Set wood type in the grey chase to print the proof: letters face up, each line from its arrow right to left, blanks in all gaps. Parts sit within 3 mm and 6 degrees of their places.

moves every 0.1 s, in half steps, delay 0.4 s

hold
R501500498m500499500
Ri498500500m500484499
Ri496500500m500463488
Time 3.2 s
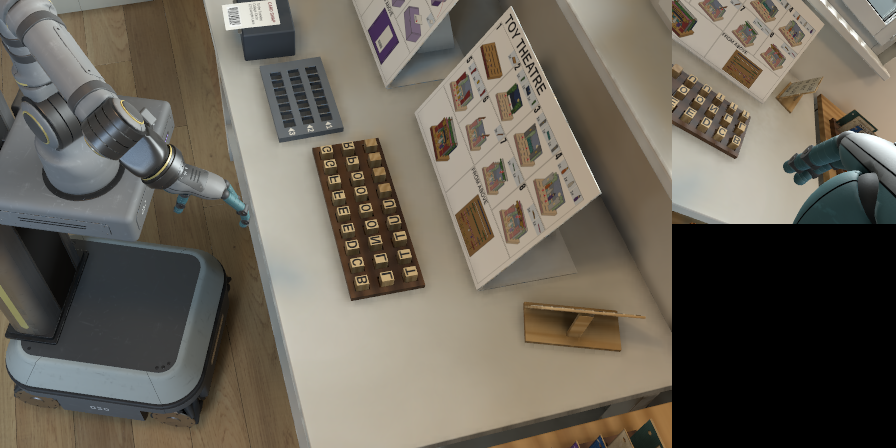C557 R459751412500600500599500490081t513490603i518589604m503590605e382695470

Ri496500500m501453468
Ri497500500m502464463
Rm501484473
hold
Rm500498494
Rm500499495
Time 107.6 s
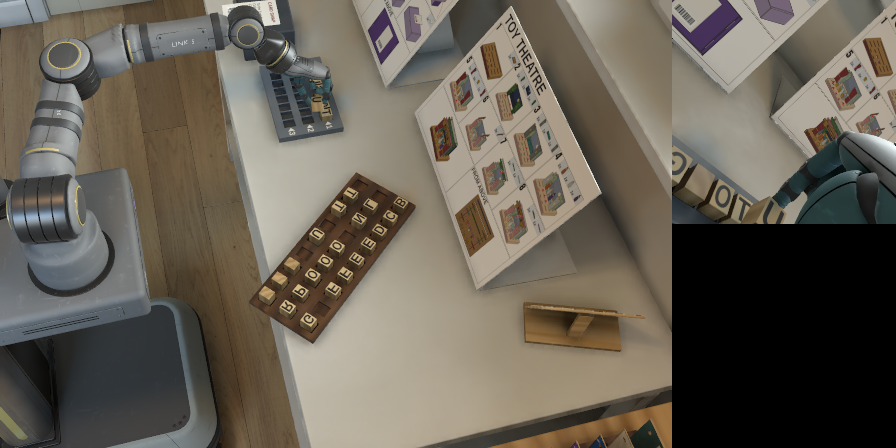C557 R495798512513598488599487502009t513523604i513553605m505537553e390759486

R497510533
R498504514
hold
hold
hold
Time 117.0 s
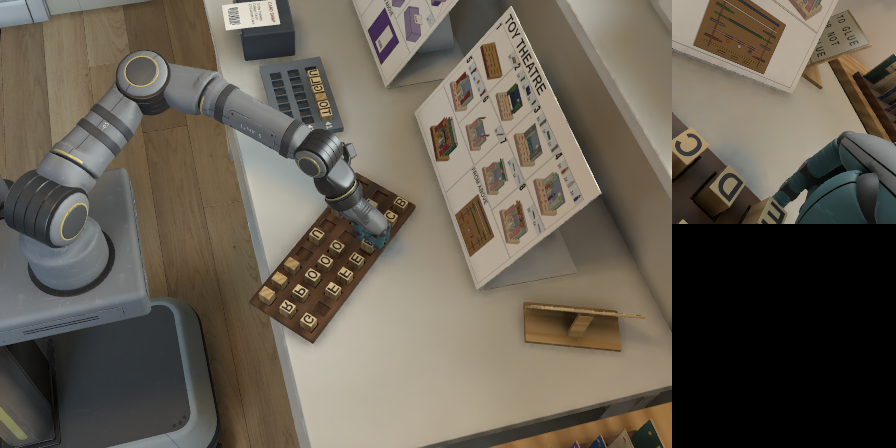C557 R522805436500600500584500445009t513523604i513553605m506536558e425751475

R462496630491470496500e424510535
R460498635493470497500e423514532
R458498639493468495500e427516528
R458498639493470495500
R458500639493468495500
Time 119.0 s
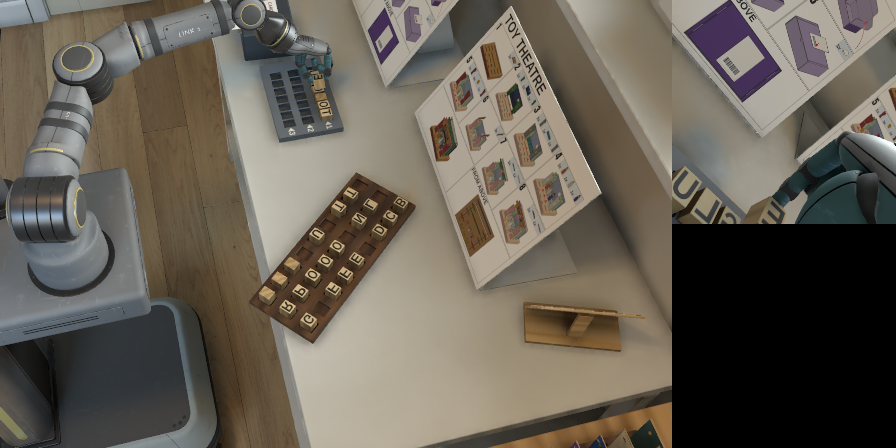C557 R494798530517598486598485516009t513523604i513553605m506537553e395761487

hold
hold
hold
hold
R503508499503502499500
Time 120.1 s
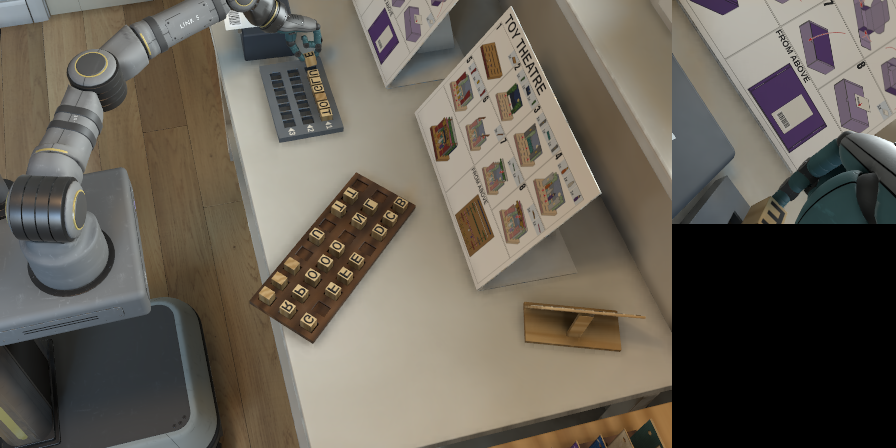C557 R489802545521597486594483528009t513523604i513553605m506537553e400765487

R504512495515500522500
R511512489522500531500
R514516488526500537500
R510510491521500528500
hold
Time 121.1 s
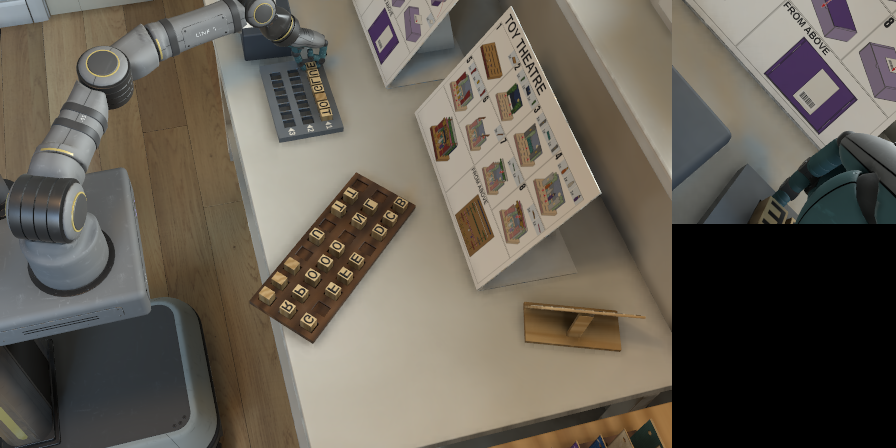C557 R490808544502600499597498525009t512524604i513553605m506537553e404761486

Rt500499500i500501500m500500501
Rt500499500i500501500m500500501
Rt500498500i500502500
hold
hold
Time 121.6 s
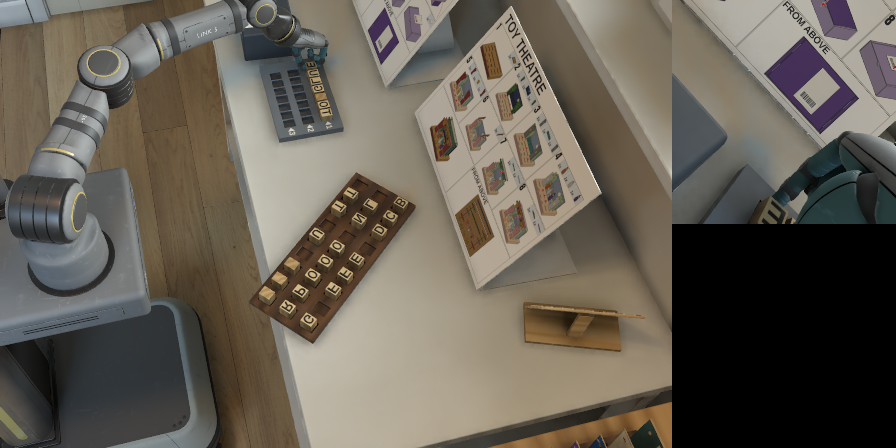C557 R490808544501600500597499525009t513524604i513554605m506537553e404761485

Ri500502500m500500502
Rm500499505
Rm500500505
Rm500500505
Rm500500504
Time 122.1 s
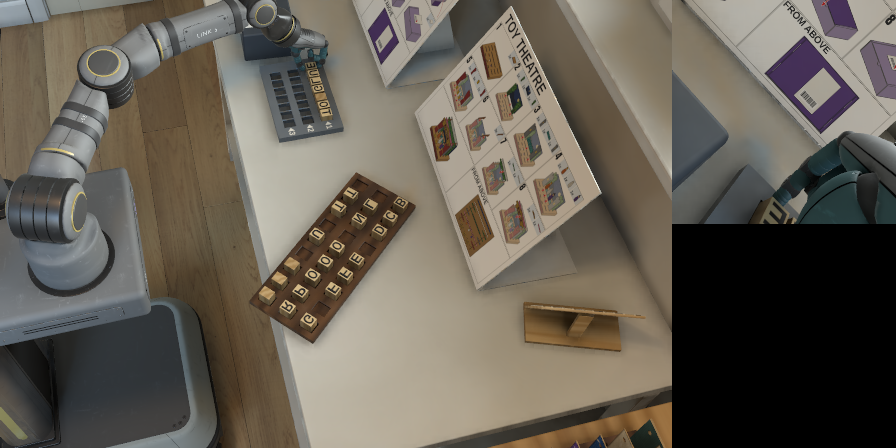C557 R490808544501600500597499525013t512521604i513556605m506537554e404761485

hold
hold
R501488498m500500501
R501478498
R502464496
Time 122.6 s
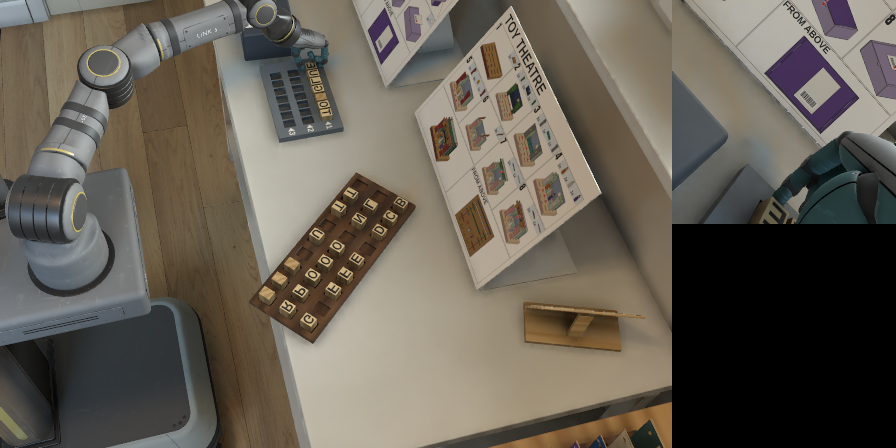C557 R490808544501600500597499525014t512521604i513558605m506537560e404761485

R503458488500502500500
R506460466499508502500e486482498
R509468439499514502500e471482501
R512478405500520500500e456484505
R515488383500526500500
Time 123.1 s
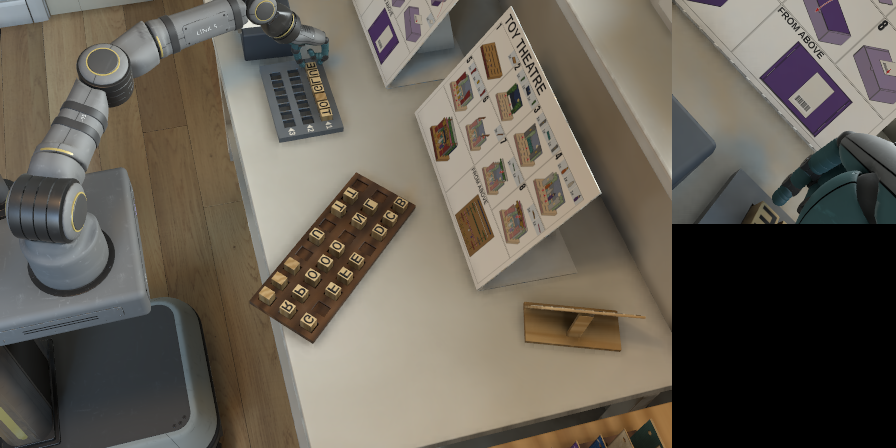C557 R490806544501600500597499525014t512521604i513558605m506536562e404760485

R517494368500528500500
R518498362500528500500
R516500359499528502500
R517500357499530502500e482482497
R519500358499530502500e493486497
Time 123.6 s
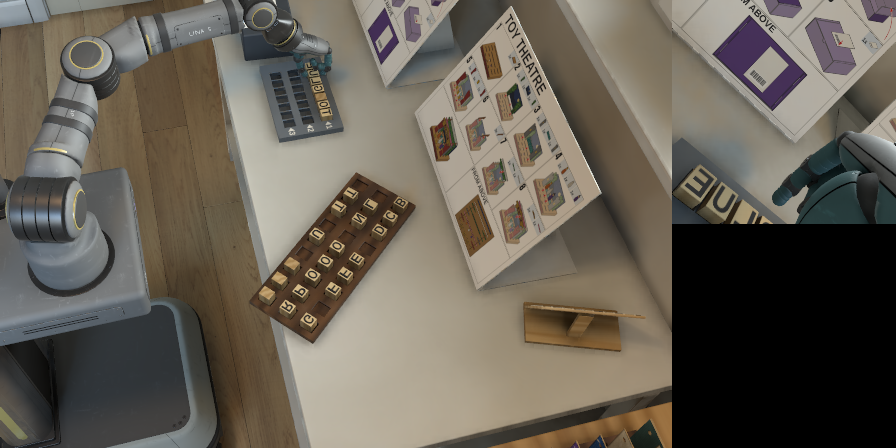C557 R493800530500600501599499514014t512521604i513558605m506537562e399756486

R519500358498530499500e499490497
R519500358498530499500e502488496
R518500360498530499500e510488496
R518500360500528500500e518486494
R518500360499528502500e527488494
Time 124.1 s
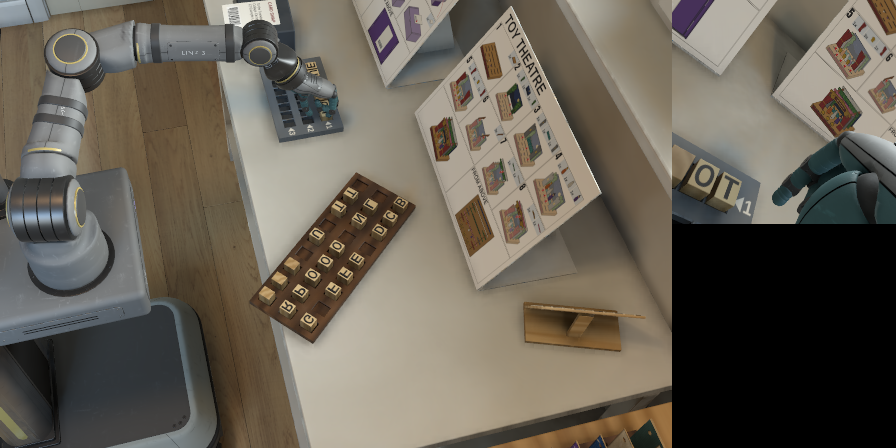C557 R497800503500600501600500494014t512521604i513558605m506537562e394751485

R519500358499528502500
R519500358499530502500
R519500358498530499500
R517500357498530499500e549492488
R517504357500530500500e556496487
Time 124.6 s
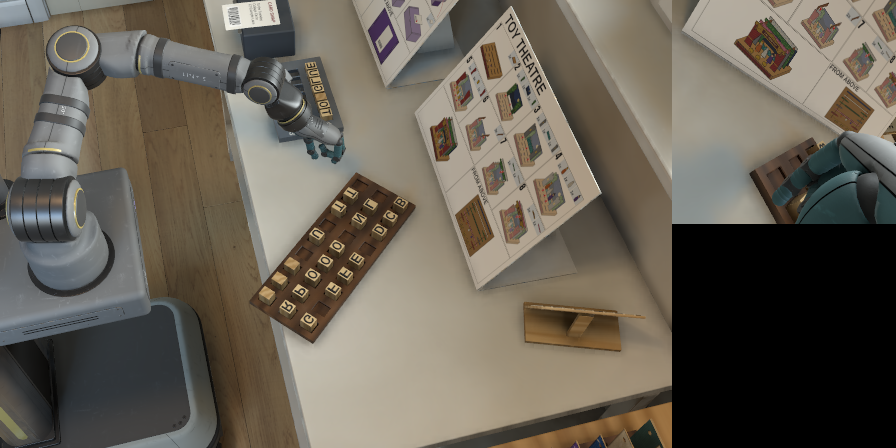C557 R500800475500600501597500475014t512521604i513558605m506537562e396748484

R517510364500528500500
R515516389500524500500
R510518420500520500500
R507514453
R504508476
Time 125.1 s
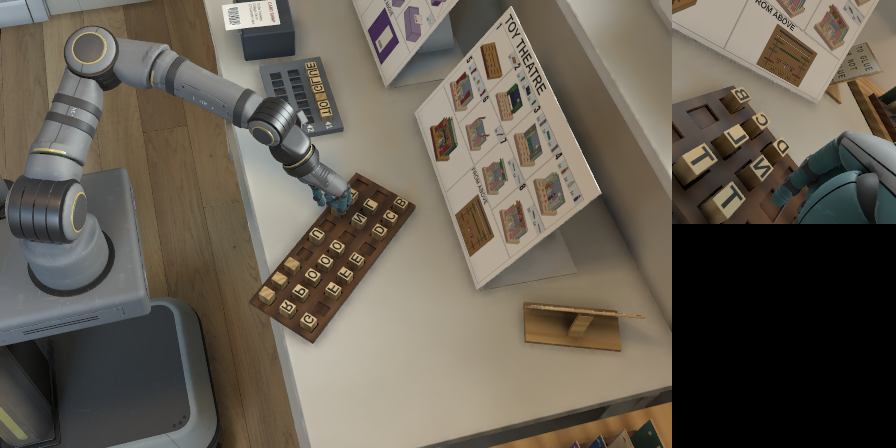C557 R504800448500600500590500456014t512521604i513558605m506537562e404746482

hold
hold
hold
hold
R507508494t500498500i499502500
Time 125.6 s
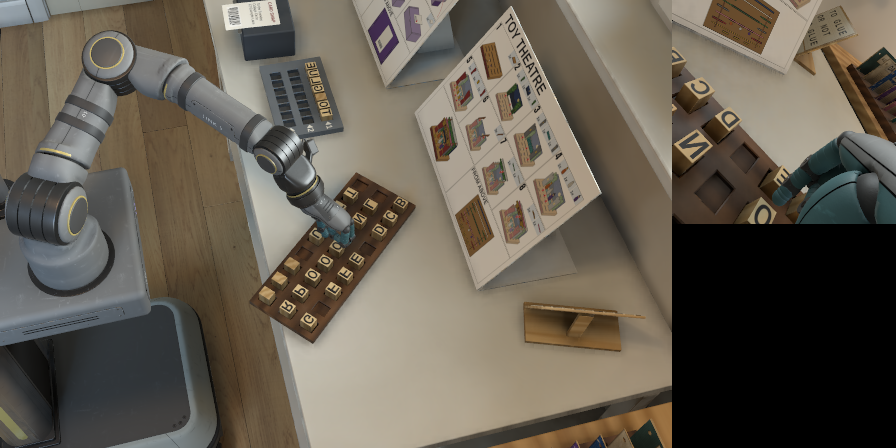C557 R506803435500600501585500447014t512521604i513558605m506537562e412746479

R512516492
R512520492i500501500
R509520495500498500500
R505516498
R503512499
hold
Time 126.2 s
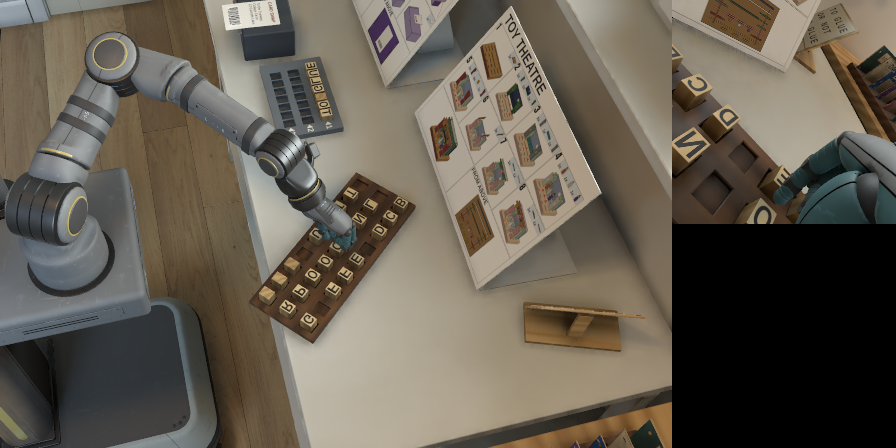C557 R507804434500600500585500447016t512519604i512560605m506537562e413746479

R501504498
hold
hold
hold
Rt501502500i500497500
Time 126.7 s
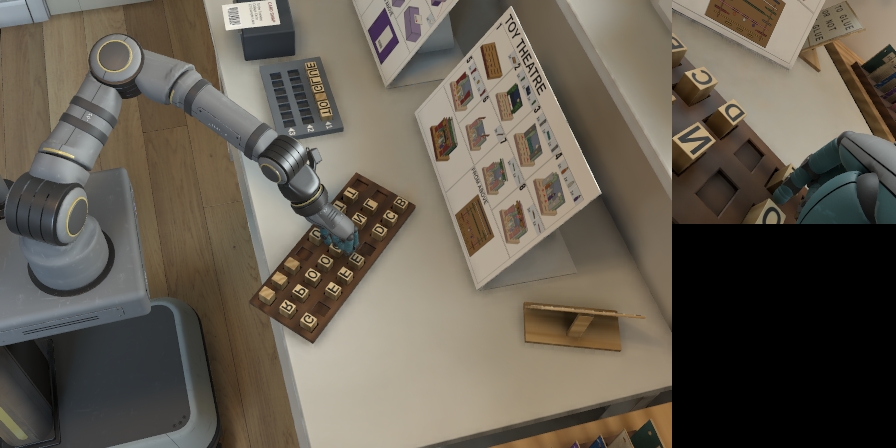C557 R508807434500600500585500448016t512519604i513559605m506537562e415747479

Rt501504500i500495500
hold
Rt500503501i500495500
Rt500503500i500495500
Rt499500500i500499500
Rt500505499i500496499m500500499
Rt500509498i501492497m500500497
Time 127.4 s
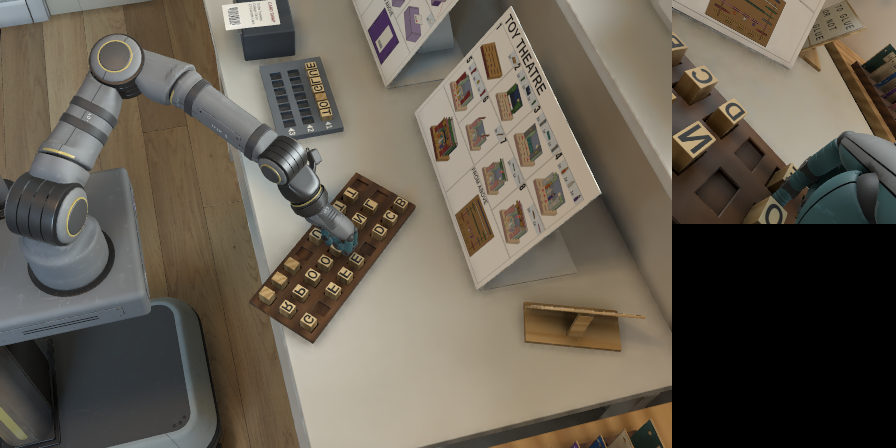C557 R508807434500600500585500448011t513522604i513555605m506537562e415747479

R501498498t501511497i501490497
R501490498m500500497
R500478500t502512497i502489497m500500497
R499462502t501511497e493498501
R499450508m500500497e485496504
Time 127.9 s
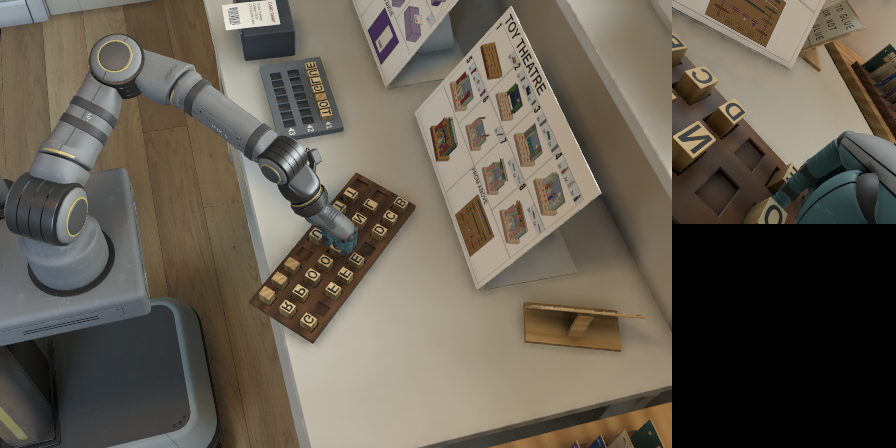C557 R508807434500600500585500448010t512523604i513553605m506537560e415747479

R493454532496490498500
R487464562493480497500
R478480593491470496500m500500498
R472490616490464493500
R470496631490460493500e417510521
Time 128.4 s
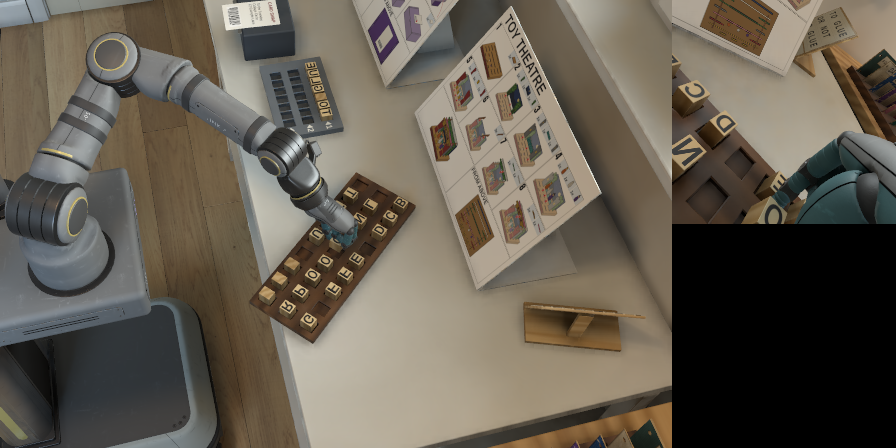C557 R508802435500600500585500448009t513523604i513553605m506537556e414746479

R468498636490458493500m500501498e419514518
R467500638490458493500e425518514
R466500640490458493500
R466500640490458493500
R466500642490458493500
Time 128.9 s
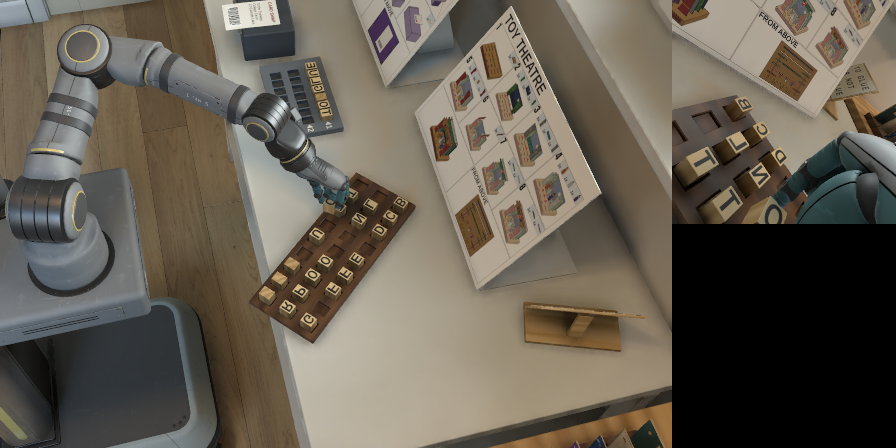C557 R504798452504600495593495465009t513523604i513553605m506537554e402745482

R466500640490458493500e453520504
R466500640488458493500
R466504640490458493500
R469508635490460493500
R475512611492464494500
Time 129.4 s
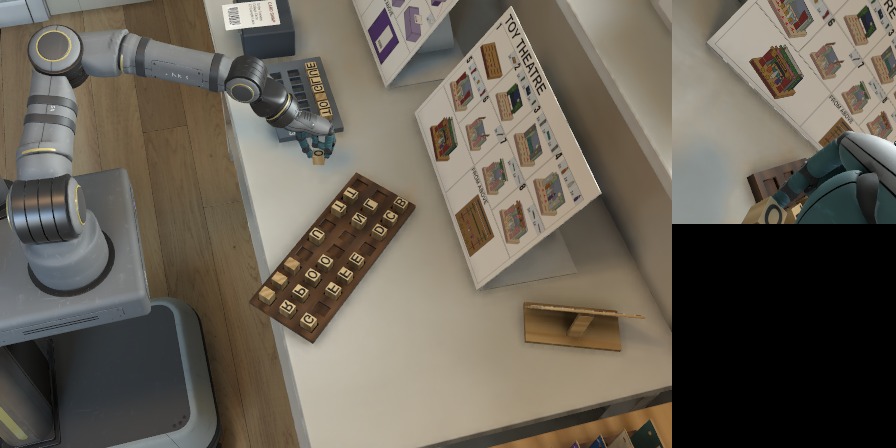C557 R497798482512599489599488496010t513523604i513553605m506538552e388748484

R482514579493472495500
R489512545494480498500
R495506522498490499500
hold
hold
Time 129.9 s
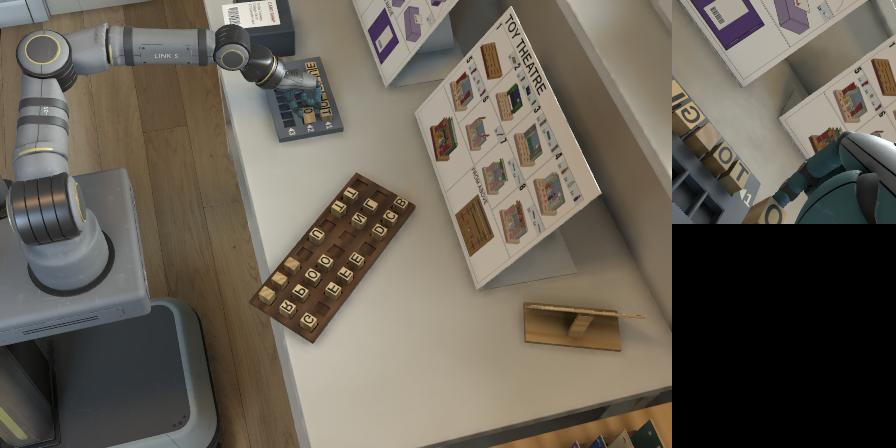C557 R491799507519597486596484523010t513523604i513553605m506538552e382752484

hold
hold
R502510496502500496500e497512503
R502520496503502493500e492518503
R502524496e494520504
R502522496e495514502
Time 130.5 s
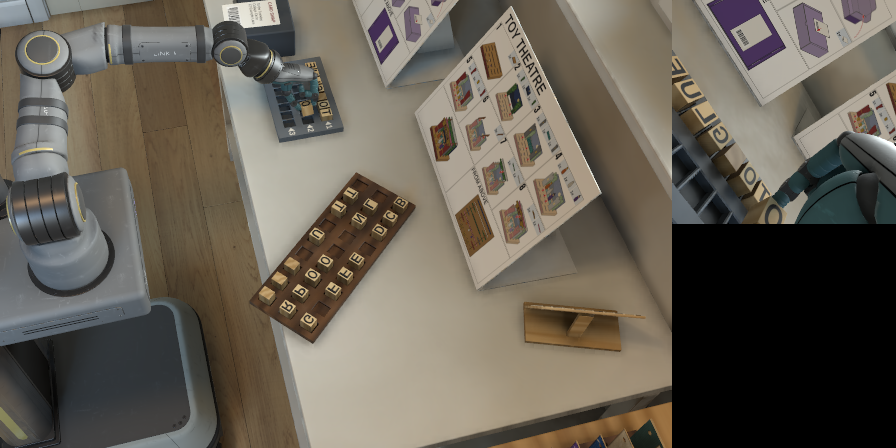C557 R489801511521597485594484529010t513523604i513553605m506538552e381752484

R501518498e497514503
R497514501502500501500
R501512498509500510500
R504512495515500522500
R511514489523500534500
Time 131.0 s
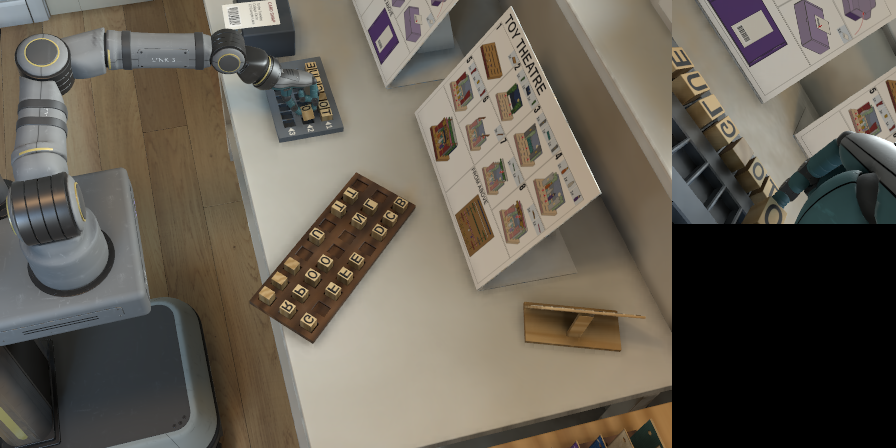C557 R490804511524596486594480528010t513523604i513553605m506538552e380755485

R513514490526500537500
R510510491521500528500t502511497
hold
hold
R503500499
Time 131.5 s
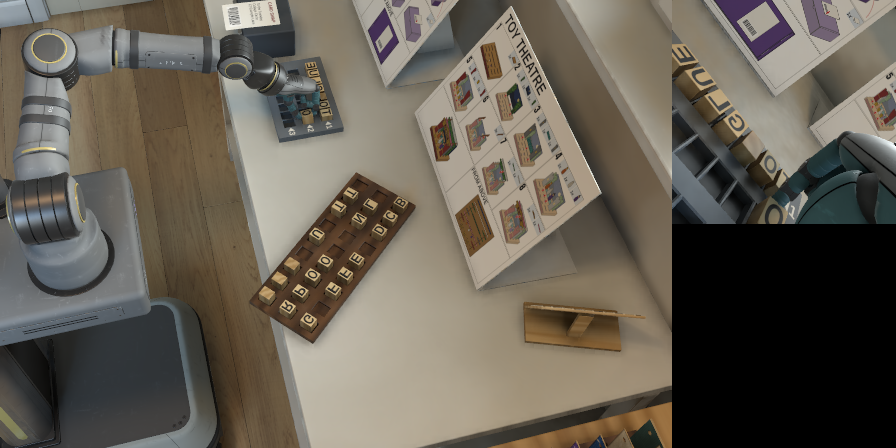C557 R490807510513599494596489527009t512524604i513553605m506538552e384751485

hold
hold
Rt502508498i501492498
Rt500503499i500497499
Rt500499500i500501500
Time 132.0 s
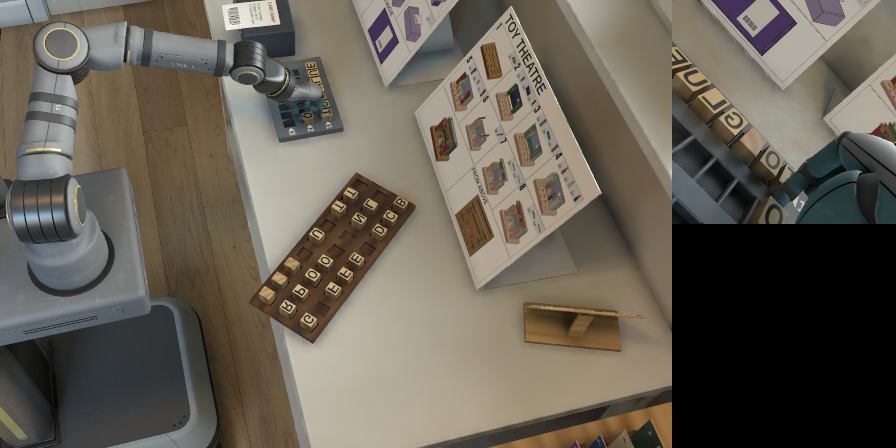C557 R491808510503600501596497526009t513524604i513553605m506538552e390746483

Rt500499500
Rt500499500i500502500
R501500498t500498500i500502500
Ri500502500
hold
Rt501500500i500502500m500499502
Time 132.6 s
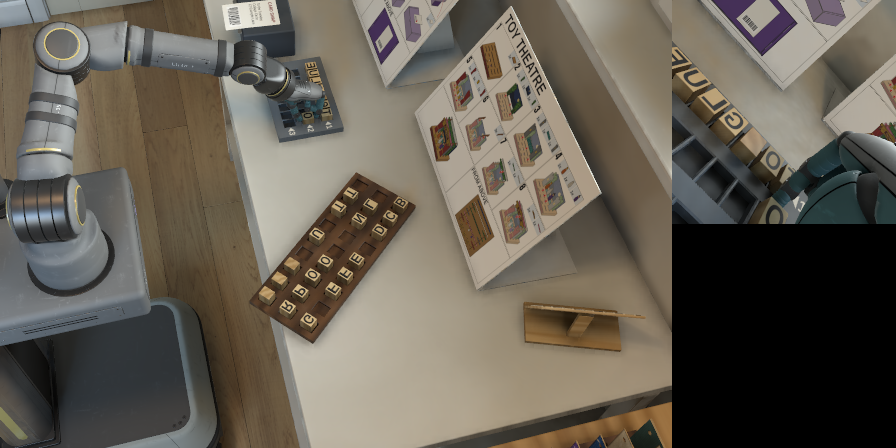C557 R491808510503600501596497526013t512521604i513555606m506538552e390746483

Ri500502500
Ri500503500
Rm500500501
Ri500503500
hold
Ri500503500
R503498499
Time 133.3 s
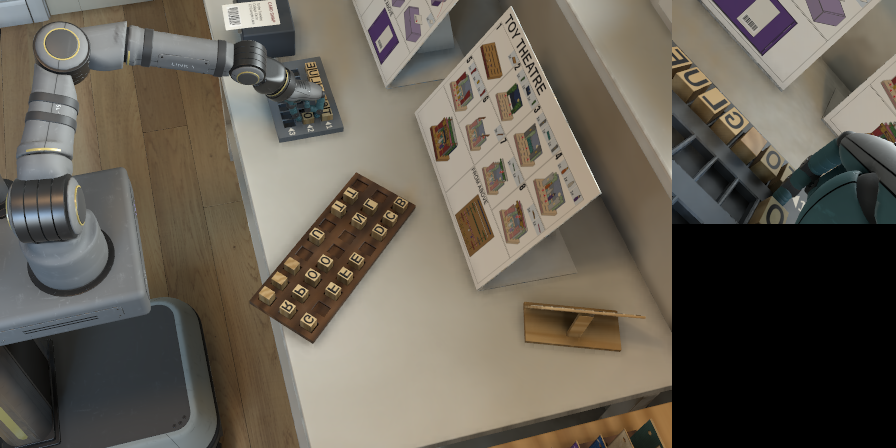C557 R491808510503600501596497526014t513520604i513557605m506537554e390746483

R503490499
R501478498i500504501
R502466496
R501458487i500501500
R500460463500508500500i500498500m500500503e488486493
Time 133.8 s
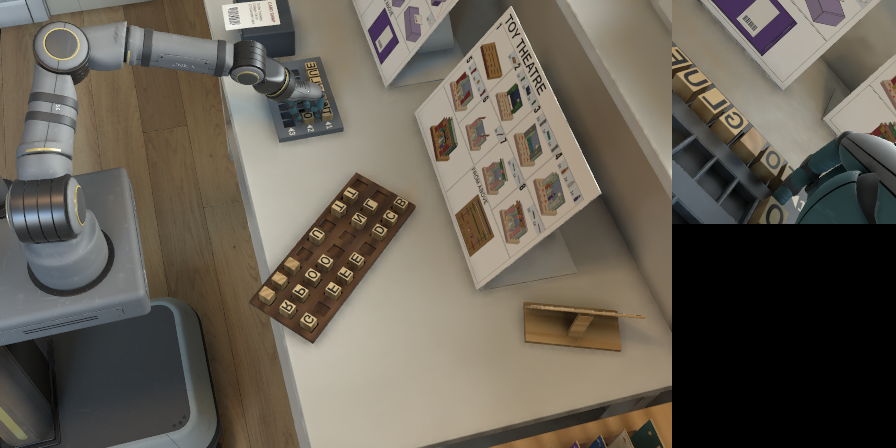C557 R491808510503600501596497526014t513520604i513558605m506537555e390746483

R498468434499516502500m500500505e486484492
R495480400501524503500m499500505e480484491
R495490374501528503500m499500505
R493496358501532503500
R493500349499532502500
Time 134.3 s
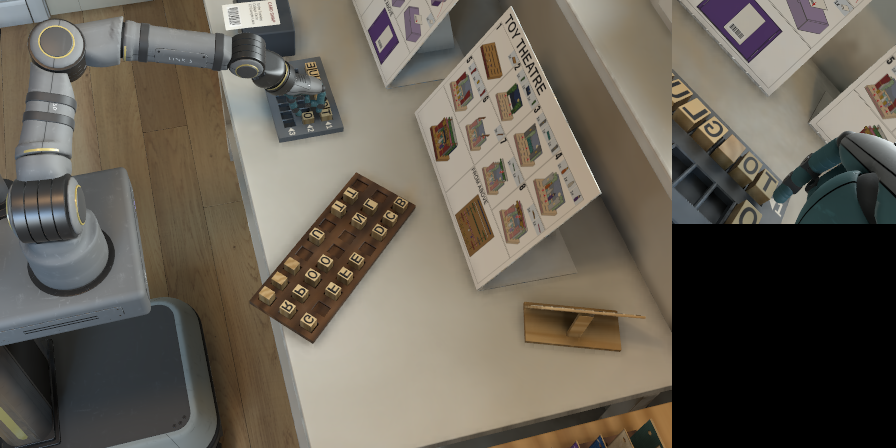C557 R491802507503600501597497525016t513520604i513560606m506537556e389743482

R493500349499534502500e497478488
R493500347499534502500e504482491
R493500347499534502500e512484492
R493500347499532502500e519482491
R493500349499532502500
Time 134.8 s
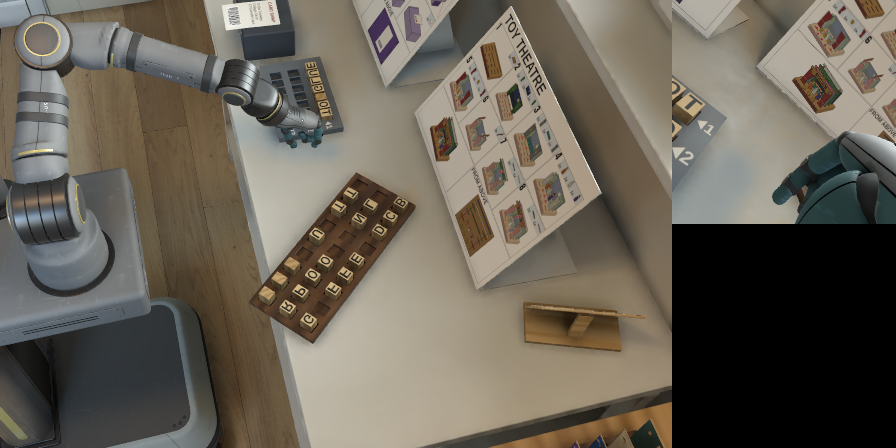C557 R490800483502600501600498506015t513520604i513559606m505537562e386738480

R493500349499532502500
R493500347499534502500
R492500346499534502500e554480486
R492500346499534502500e562482483
R491502348499532502500e568484479
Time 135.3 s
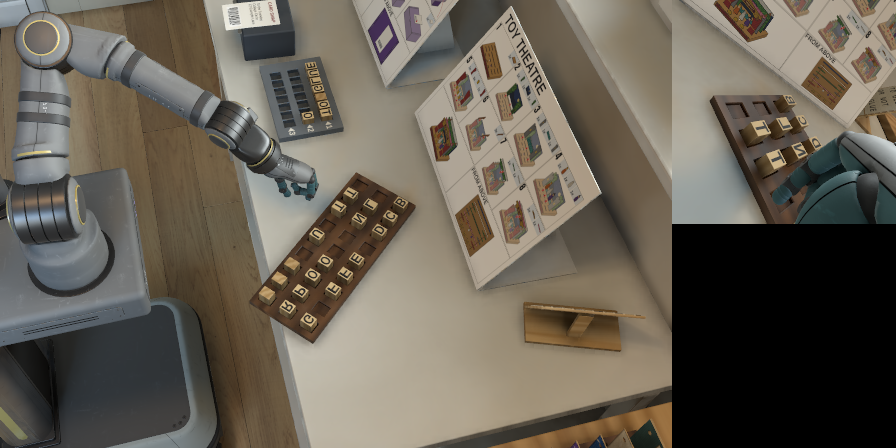C557 R488800453502600501599499483015t513520604i513559606m505537562e389734477

R493506349499532502500
R493510353499532502500
R494514380497528501500
R496518413497522501500
R498514449498514499500
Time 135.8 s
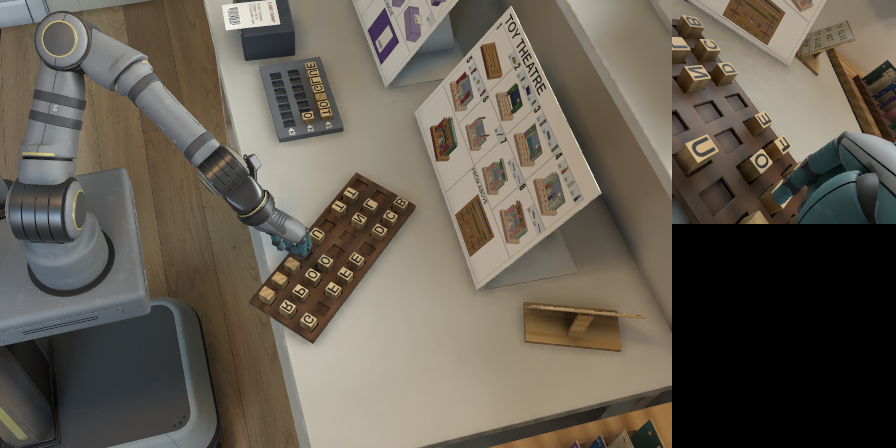C557 R487800426501600501593500464015t513520604i513559606m505537562e399730474

R500508474500508500500
hold
hold
hold
hold
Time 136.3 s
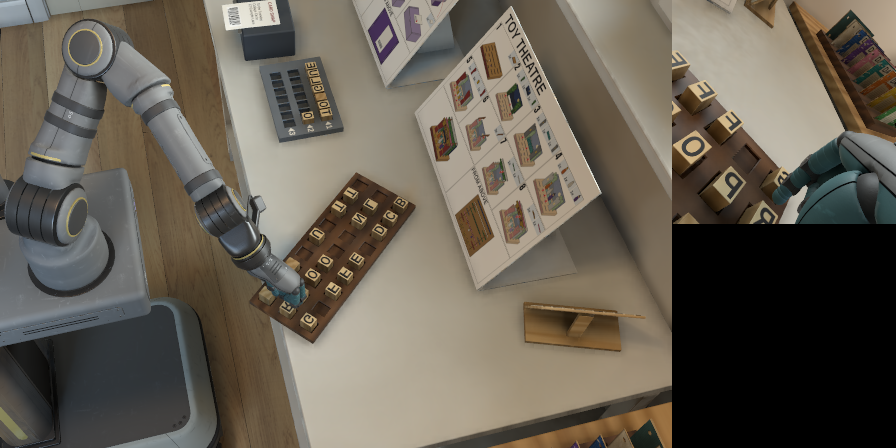C557 R486803404500600500585500448015t513520604i513559606m505537562e412727468

R506508496t500498500i500500499
R509516493
R509520493
R507520494
R503516497
R503512499
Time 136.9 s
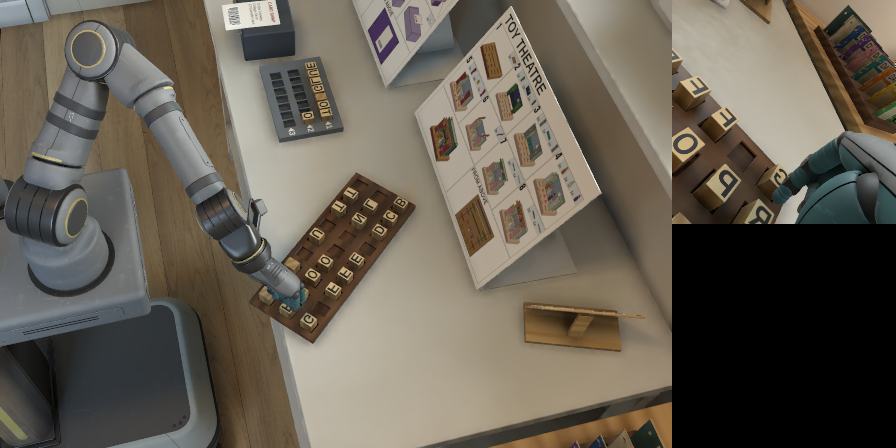C557 R487803403500600500585500447016t513520604i513559605m505537562e413727467

R501508498
hold
hold
hold
R500500500t500502500
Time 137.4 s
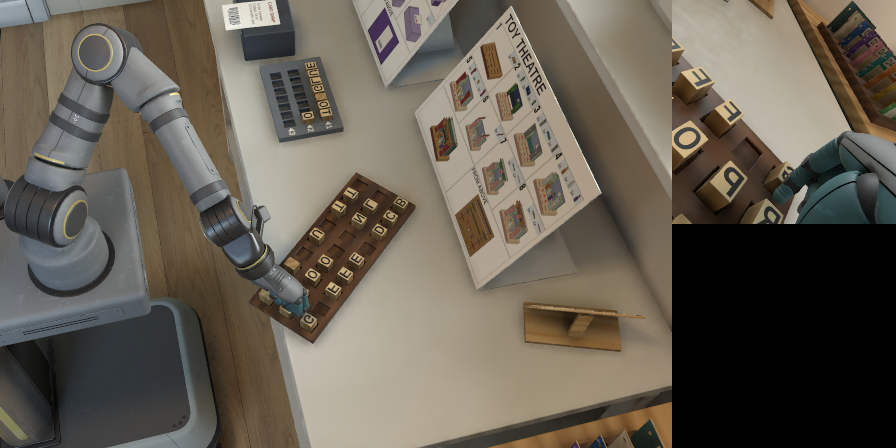C557 R488807402500600500585500447017t513519604i513559605m505537562e416727466

Rt500505500i499498500
hold
Rt500504500i500497500
Rt500504500i500497500
hold
Rt500499500i500497500
Rt500502500i500498500
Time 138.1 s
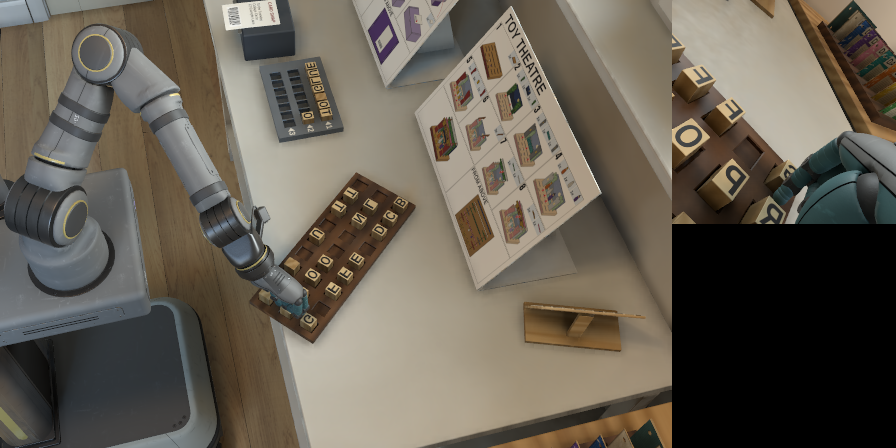C557 R488807402500600500585500447014t513521604i513558605m505537562e416727466

Rt500507498i501494499m500500498
Rt501511497i501492498m500500497
hold
R501490498t501510497i501490497m500500497
R500478500
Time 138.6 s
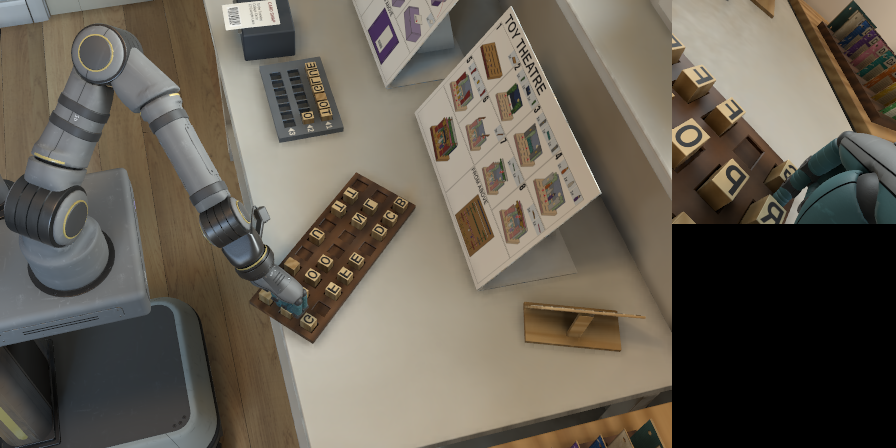C557 R488807402500600500585500447011t513523605i513556605m505537562e416727466

R501462503m500500497
R502452510
R501454533498492499500e462510527
R502466562494486498500m500500498
R500480596493478497500
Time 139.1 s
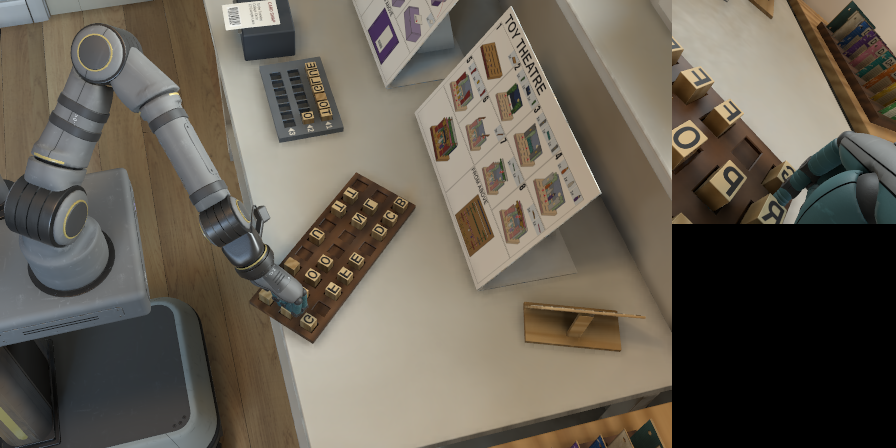C557 R488806402500600500585500447008t513526604i513555605m505537558e415727466

R501490620493474497500
R501496635493472495500m500501498
R502498642493470495500
R502500644493470495500e417538532
R501500646493468495500e423542528
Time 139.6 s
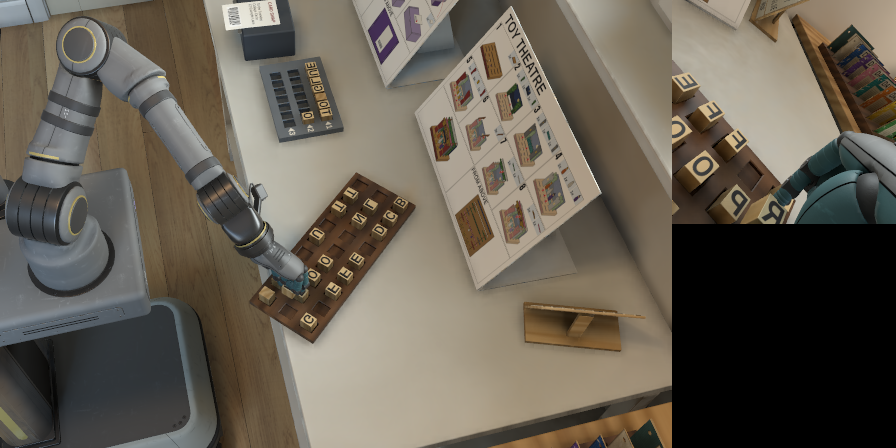C557 R488799410501600498588498452008t513526604i513555605m505537555e407729471

R501500646493470495500
R501500646493470495500
R502500644493470495500
R502500644493470495500
R500500643492470494500e463538510
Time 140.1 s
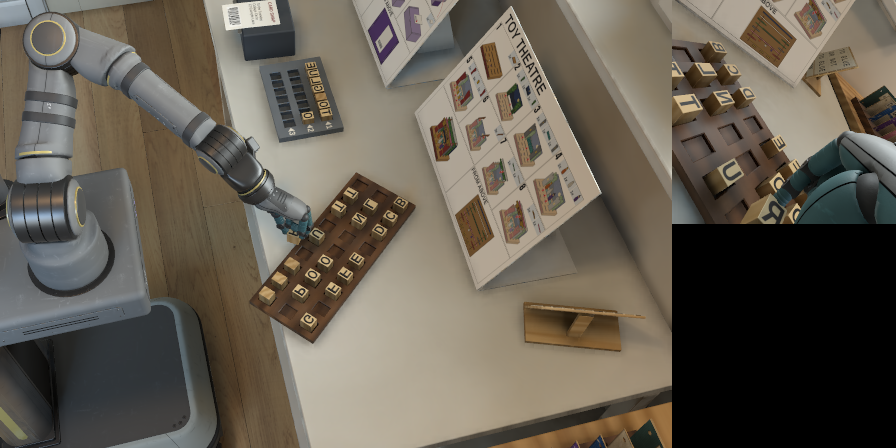C557 R488798437505600493595493470009t513526604i513555605m505538553e391735478

R499500645491470496500e471540512
R499502645493468497500e477540512
R502500644493468495500
R502502644493468495500
R502502644493470495500
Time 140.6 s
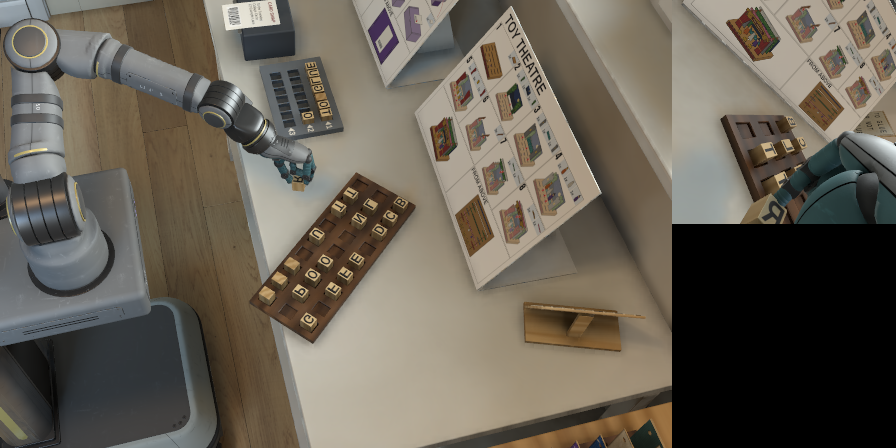C557 R488798463510599490599489489009t513526604i513555605m505538553e380743481

R502504644493470495500
R500508637493470495500e519534512
R500512613495474496500e515534511
R500514581495480496500e514524508
R500512546496486498500e509512504
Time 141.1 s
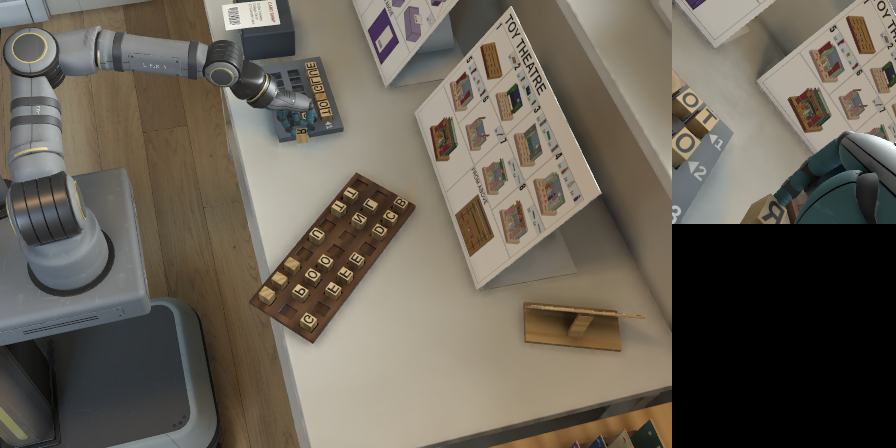C557 R488798494516598487598485512009t513526604i513555605m505538553e378750483

R501506522
hold
hold
hold
hold
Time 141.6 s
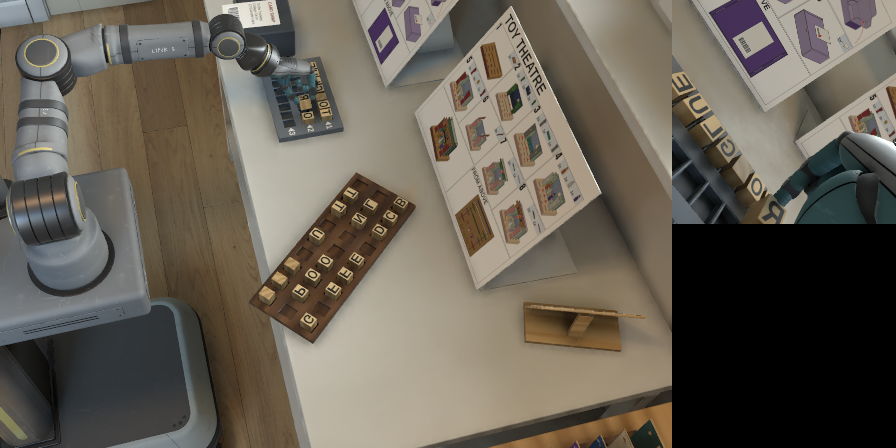C557 R488800515521597485595484528009t513526604i513555605m505538553e380756485

R499510497502498496500
R498518495503498493500
R498524495
R500522496
R496518498
R496514500502500501500
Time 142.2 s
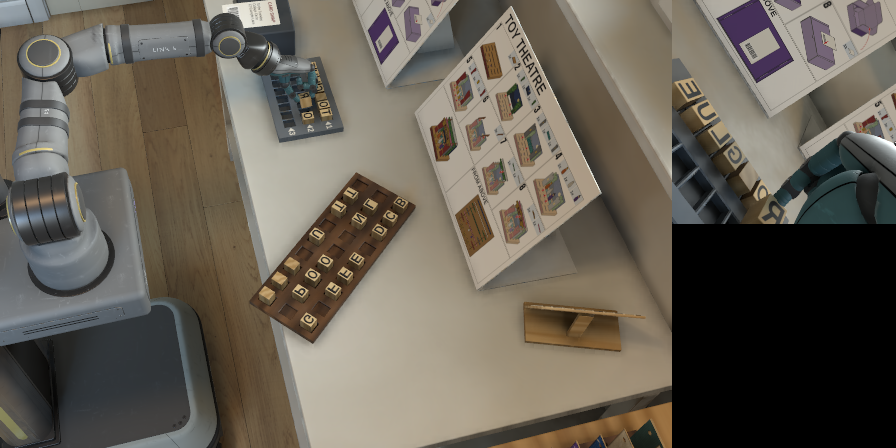C557 R488801516522597485594484530009t513526604i513555605m505538553e381756485

R498512499509500510500
R506512496515500522500
R513514490522500531500
R514514488526500537500t500509498i502489497
R510510491521500528500
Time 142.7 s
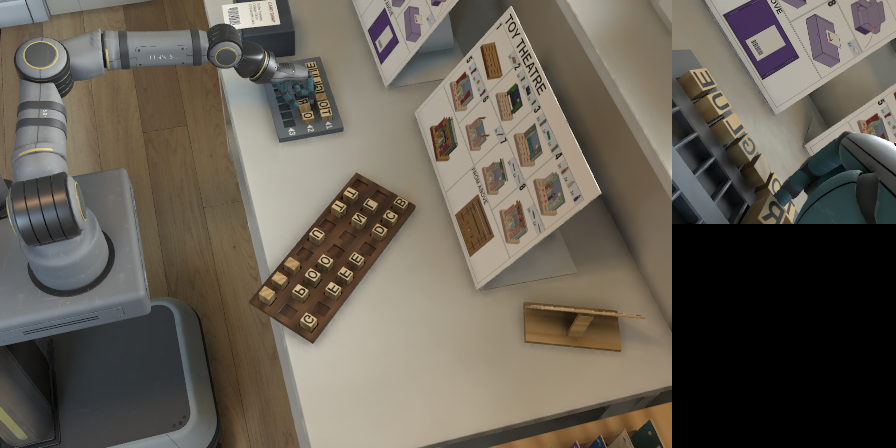C557 R487805516524596487593481531009t513526604i513555605m505538553e379757485

hold
hold
hold
hold
Rt501507498i501492498
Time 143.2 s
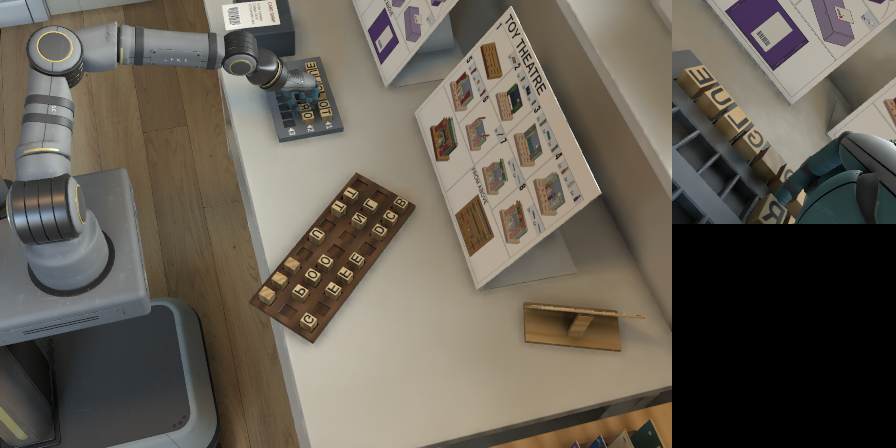C557 R488808515509600497595493529008t513526604i513556605m505538553e387748484

Rt500502499i500497499
Rt500499500i500501500
Rt500499500i500501500
Rt500498500i500502500
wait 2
Rt500498500m500500501
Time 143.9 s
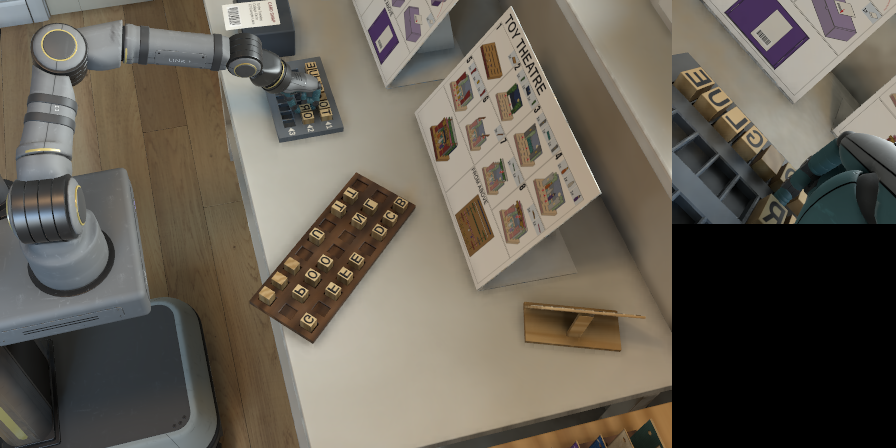C557 R488808515504600501596496529010t512524604i513557605m505538553e388747483

Ri500499500m500499504
Rt501498500i500499500m500498506
Ri500500501m500499506
Rm500499503
Rm500500502
R501498498m500500502
R501488498i500500499e497502501
R501478498m500500502e498498499
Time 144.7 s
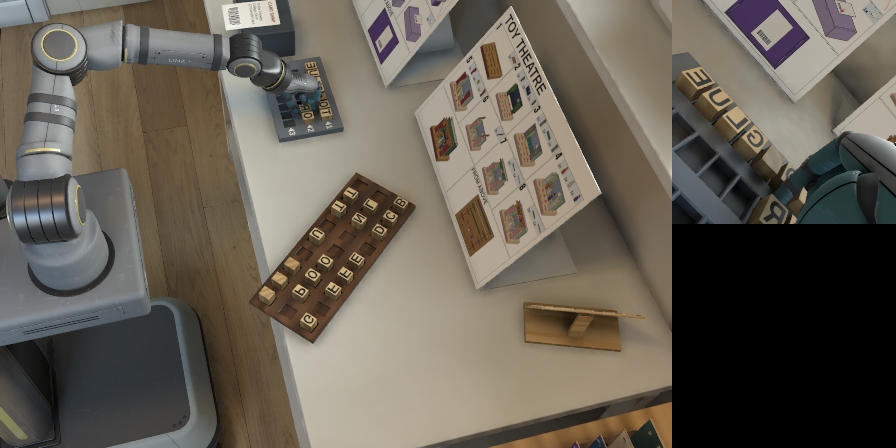C557 R488808515504600501596496529014t513521604i513558605m505536558e388747483

R502464496m500501501e497492497
R500458489m500501501e495488496
R500460465502508501500
R499470436502518501500
R498482403501528503500
R497492379499534502500
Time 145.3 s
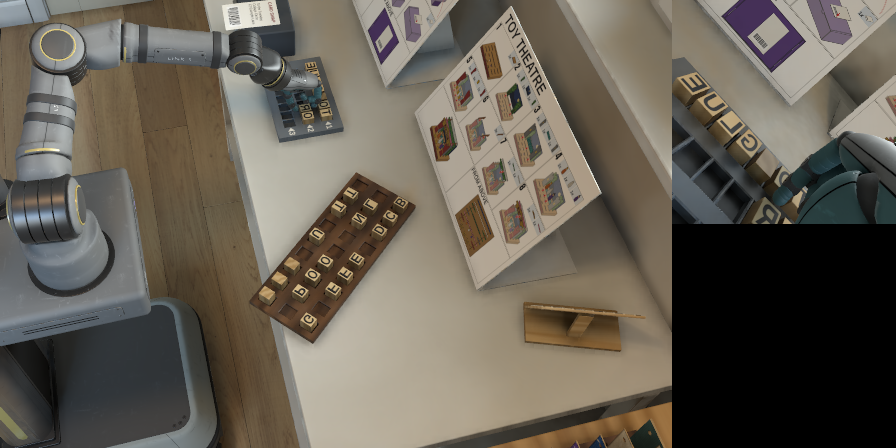C557 R488806515504600501596496529014t513521604i513558605m505536562e388747483

R496496366499536502500e482488492
R498500358499538502500e487492495
R498500358499538502500e493492495
R497500355499538502500e500492496
R497500355499538502500e506492496
